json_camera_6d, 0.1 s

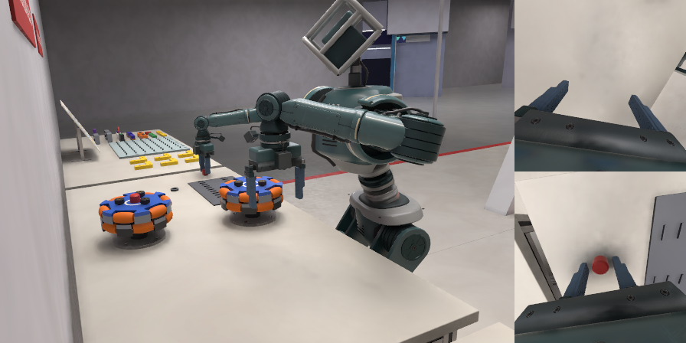R -229 -7 1862, 4 97 25, 53 20 -83, 44. L 44 60 966, 4 96 26, 90 -15 42, 110. Base. Camera 480, -4 -97 -26
{"right": {"position": [-0.229, -0.007, 1.862], "rotation": [0.849, -0.165, 0.502, 0.527, 0.196, -0.827], "gripper": 0.044}, "left": {"position": [0.044, 0.060, 0.966], "rotation": [-0.444, -0.216, 0.869, 0.895, -0.150, 0.420], "gripper": 0.110}, "base": [0.000, 0.000, 0.000]}

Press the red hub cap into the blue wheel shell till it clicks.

{"right": {"position": [-0.229, -0.007, 1.862], "rotation": [0.849, -0.165, 0.502, 0.527, 0.197, -0.827], "gripper": 0.004}, "left": {"position": [0.044, 0.060, 0.966], "rotation": [-0.444, -0.217, 0.869, 0.895, -0.150, 0.420], "gripper": 0.110}, "base": [0.000, 0.000, 0.000]}
